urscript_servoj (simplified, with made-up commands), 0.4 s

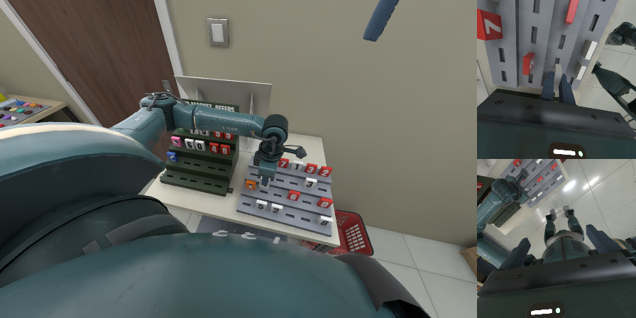R joints 154 13 -101 86 -29 100 -108, 288 -3 539, 0 0 -100, 0 -100 0, 110. L joints 71 45 -83 113 -105 88 -2, 404 165 108, 0 -1 -100, -93 -36 0, 11. Torso joints 488. Base. Head 37 47. Camera 93 48 556, 55 41 -73, 60 -80 0
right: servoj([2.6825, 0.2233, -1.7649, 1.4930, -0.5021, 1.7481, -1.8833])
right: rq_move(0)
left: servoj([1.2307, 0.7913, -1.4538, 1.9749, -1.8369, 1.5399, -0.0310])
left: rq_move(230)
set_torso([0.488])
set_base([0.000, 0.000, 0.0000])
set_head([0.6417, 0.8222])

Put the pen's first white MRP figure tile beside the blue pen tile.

right: servoj([2.6830, 0.2225, -1.7645, 1.4926, -0.5017, 1.7482, -1.8827])
left: servoj([1.2526, 0.9946, -1.4024, 2.0796, -1.7675, 1.5592, -0.1238])
left: rq_move(255)
set_base([0.000, 0.000, 0.0001])
set_head([0.6395, 0.8203])
